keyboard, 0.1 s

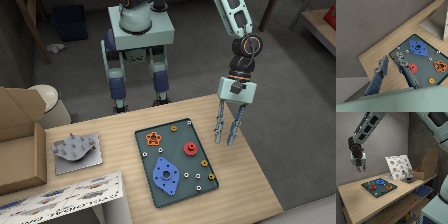R 225 615 316, -11 74 -67, -99 -1 15, 27. Base. Camera 806, 6 83 55, 100 -8 0

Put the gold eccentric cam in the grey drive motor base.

> f2
